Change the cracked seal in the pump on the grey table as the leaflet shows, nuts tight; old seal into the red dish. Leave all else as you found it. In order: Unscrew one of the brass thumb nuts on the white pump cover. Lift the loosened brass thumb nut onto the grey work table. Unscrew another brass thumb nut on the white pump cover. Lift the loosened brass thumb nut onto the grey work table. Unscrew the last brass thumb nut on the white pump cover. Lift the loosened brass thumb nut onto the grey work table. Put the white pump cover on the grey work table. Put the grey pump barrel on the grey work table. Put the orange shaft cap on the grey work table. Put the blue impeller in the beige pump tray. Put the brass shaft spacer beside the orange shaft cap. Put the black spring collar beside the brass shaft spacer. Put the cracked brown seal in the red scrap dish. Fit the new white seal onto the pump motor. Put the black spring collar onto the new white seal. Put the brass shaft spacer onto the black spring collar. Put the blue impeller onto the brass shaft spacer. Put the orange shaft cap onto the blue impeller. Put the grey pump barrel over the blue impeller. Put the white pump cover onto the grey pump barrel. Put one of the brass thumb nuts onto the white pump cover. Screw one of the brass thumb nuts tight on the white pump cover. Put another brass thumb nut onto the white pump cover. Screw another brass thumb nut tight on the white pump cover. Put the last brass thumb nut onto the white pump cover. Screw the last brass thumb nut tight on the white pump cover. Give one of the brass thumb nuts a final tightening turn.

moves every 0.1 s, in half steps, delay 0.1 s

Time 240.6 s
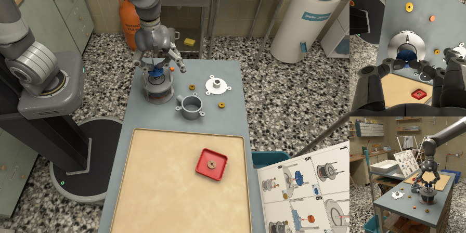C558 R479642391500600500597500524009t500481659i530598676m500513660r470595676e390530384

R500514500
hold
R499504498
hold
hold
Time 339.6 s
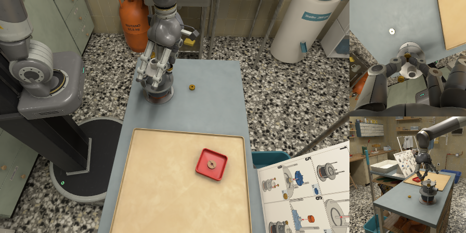C558 R491630387500600499430500428005t500484676i530625657m500513678r470625657e397532388

R499510502502596501500
R499510502502596499500
R499508504500578500500m500506503
R499508504500540500500m500506503
hold
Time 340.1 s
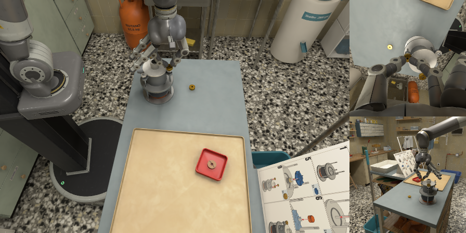C558 R491630387500600500400500491006t500484676i530625657m500513678r470625657e397532389

hold
R501496502501472502500m500507503
R501486502501440502500
R501488502500422500500m500501501
R498494501502412499500m500496498
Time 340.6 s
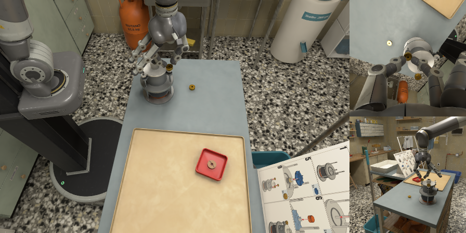C558 R491628387500600500411500455012t500484676i530625657m500519680r470625657e396532389

R500500500502406499500m500495498
R500502500500406500500m500496498
R500500500500406500500
R500500500500406500500
R500500500500406500500
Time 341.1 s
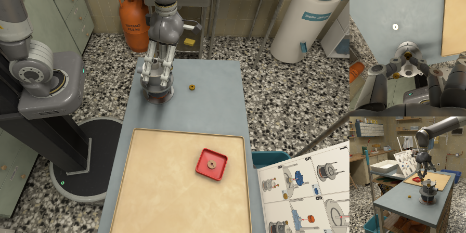C558 R491628387500600500473500404007t500484676i530625657m500514678r470625657e396532388

R500500500500406500500
R500500500500406500500
R500500500500406500500
R500500500500406500500
R498500501500406500500
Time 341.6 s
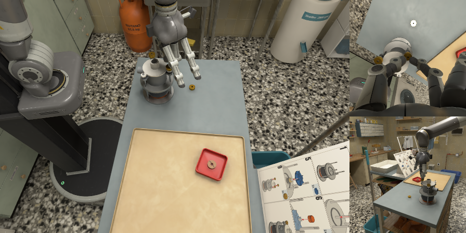C558 R491628387500600500568500426007t500484676i530625657m500514678r470625657e396532387

R499500498500406500500
R500498500500406500500
R500500500501406502500
R500500500501406502500
R500500500500406500500
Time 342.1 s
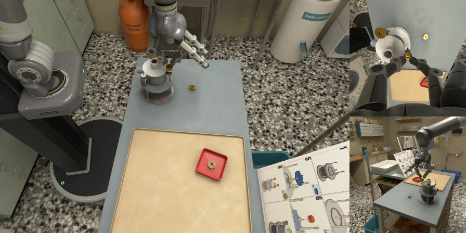C558 R491628387500600500600500510007t500484676i530625657m500514678r470625657e396532387

R499500498500406500500
R500500500500406500500
R500500500500406500500
R499500498500406500500
R500502500500406500500
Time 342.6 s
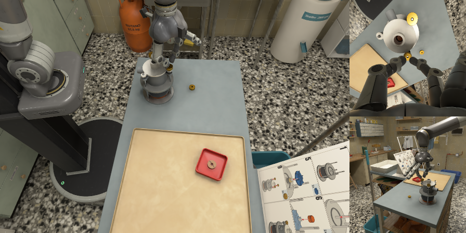C558 R491628387500600500560500580007t500484676i530625657m500514678r470625657e396532386

R500504500500406500500
R500506500500406500500
R500508500500406500500
R500512500500406500500
R502510499500456500500
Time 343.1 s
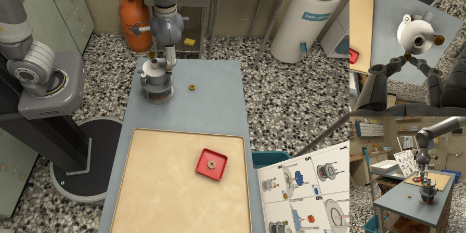C558 R491630387500600500473500596007t500484676i530625657m500514678r470625657e397532385

R499508498498536501500
R499508498498586501500
R501508498500598500500
R503508497500598500500
R501506498498598501500m500501502
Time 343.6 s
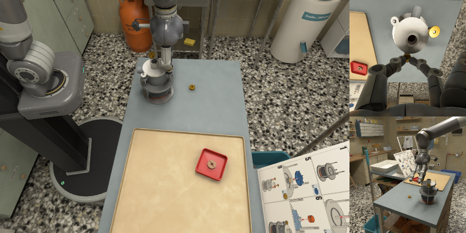C558 R491630387500600501528499596006t500484676i530625657m500513677r470625657e397532386

R501508498498598501500m500501502
R501508498500598500500
R499508496500598500500m500502502
R499508496500598500500
R499508496501600502500m500502502
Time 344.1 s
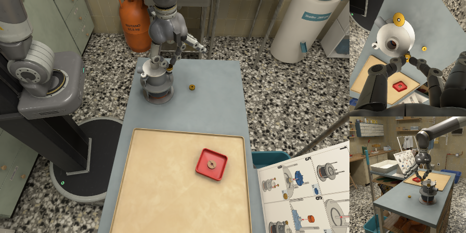C558 R491630387501600500594499535006t500484676i530625657m500513678r470625657e397532386

R497508497501600502500
R498508499499598502500
R498508499499598502500
R498510499501598502500
R498510499501598502500
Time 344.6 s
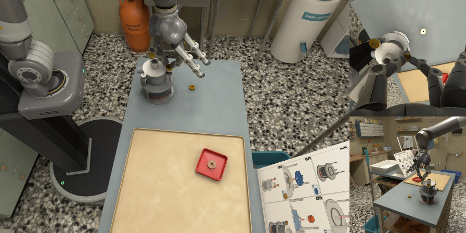C558 R492630387501600500583499445006t500484676i530625657m500514678r470625657e397532387

R498510501501598502500
R498510501501598502500
R496510501501598502500
R496510501502598501500
R497510503502598501500
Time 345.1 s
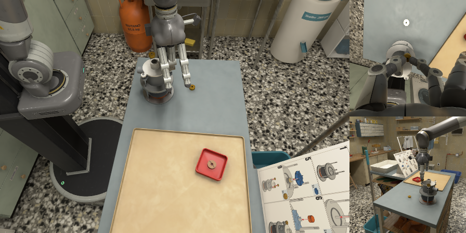C558 R491630387501600499515499401006t500484676i530625657m500513678r470625657e397532388

R499510502501596502500m500502502
R499510502501598502500
R499510504500598500500
R499510504502598499500
R499510504502598499500
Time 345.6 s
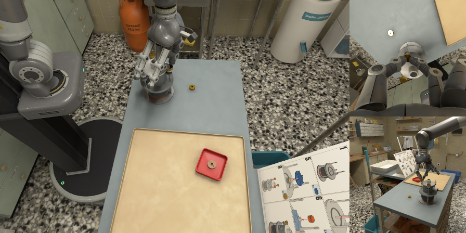C558 R491630387500600500423500436006t500484676i530625657m500514678r470625657e397532388

R499510504501598502500
R501510504501590502500
R501510504502556499500m500503502
R501510502
hold
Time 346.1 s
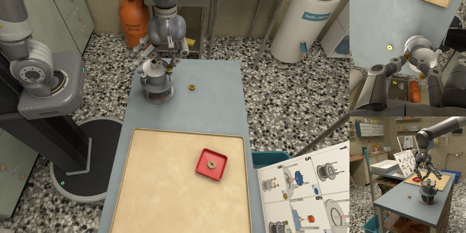C558 R491630387500600500400500492006t500484676i530625657m500513678r470625657e397532389

hold
R502498501500472500500
R502488501500440500500
R500488500499422498500m500502500
R498494501500412500500m500499499
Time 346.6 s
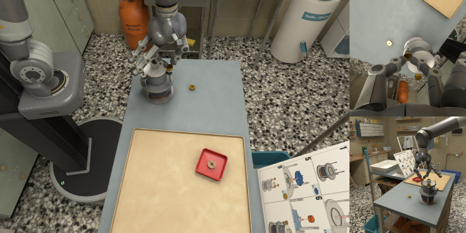C558 R491628387500600500411500455008t500484676i530625657m500516680r470625657e396532388

R500498500500408500500m500498498
R502500499500408500500
R498500501500408500500
R500500500500408500500
R500500500500408500500
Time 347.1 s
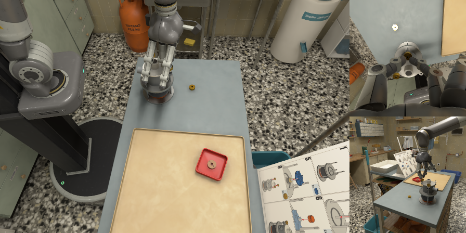C558 R491628387500600500472500404006t500484676i530625657m500514678r470625657e396532388

R500500500500408500500
R500500500501408502500
R500500500501406502500
R500500500500406500500
R500500500500408500500
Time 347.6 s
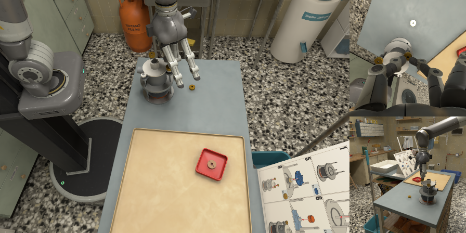C558 R491628387500600500566500425006t500484676i530625657m500514678r470625657e396532387

R500500500500408500500
R500500500500408500500
R498500499500408500500
R499500498500408500500
R500500500501408502500
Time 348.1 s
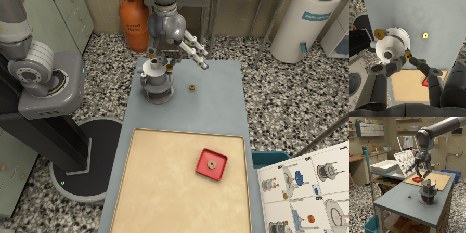C558 R491628387500600500600500505006t500484676i530625657m500514678r470625657e396532386

R500500500501408502500
R500500500500408500500
R500500500500408500500
R500500500500408500500
R500502500500406500500
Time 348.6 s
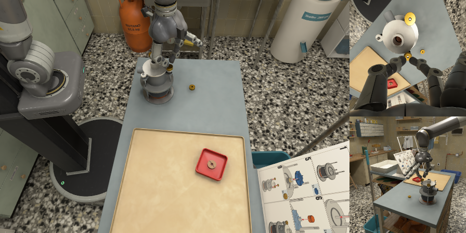C558 R491628387500600500558500582006t500484676i530625657m500514678r470625657e396532386

R499504498500404500500
R500506500500404500500
R500510500500404500500
R502512499500410500500
R502510499500470500500
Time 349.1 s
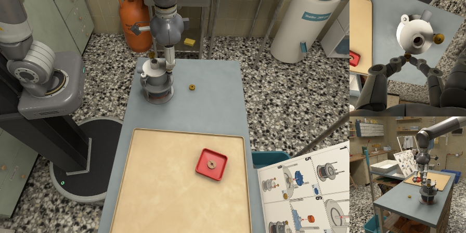C558 R491630387500600500478500597006t500484676i530625657m500514678r470625657e397532385

R500508500500548500500
R500508500500588500500m500501501
R501506498498596501500m500502502
R501506498498598501500
R501506498500598500500
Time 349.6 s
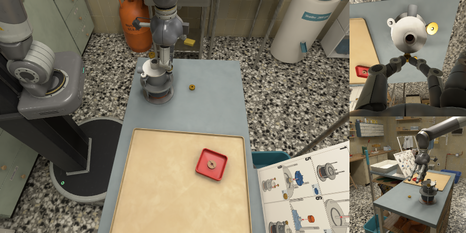C558 R491630387500600500530500596005t500484676i530625657m500512677r470625657e397532386

R499508498500596500500m500503502
R499508498500596500500
R499508498500598500500m500503503
R499508498501598502500m500503503
R499508498501596502500m500504503
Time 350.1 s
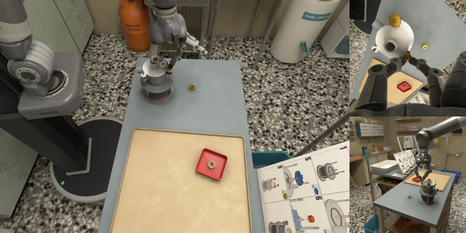C558 R491630387501600500594499534005t500484676i530625657m500512677r470625657e397532386

R498508499499596502500
R498508499499596502500
R498510499501596502500m500504502
R498510499500596500500e503500512
R498510501501596502500m500505502e503502512
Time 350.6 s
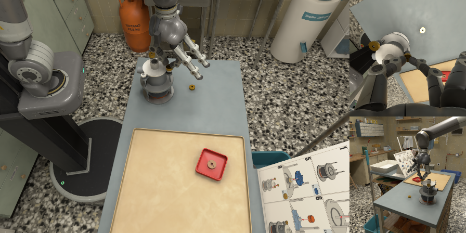C558 R491630387501600500579499439005t500484676i530625657m500513678r470625657e397532388

R498508501501596502500
R498510499501598502500
R498508501501598502500
R498508501501596502500m500505503
R498508501500596500500
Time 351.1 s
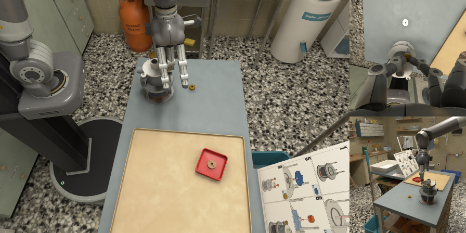C558 R491630387500600500500500400006t500484676i530625657m500513678r470625657e397532389

R498508501500596500500
R498508501502596501500
R499510502502596501500
R499510502500596500500m500506503
R499510502500596500500
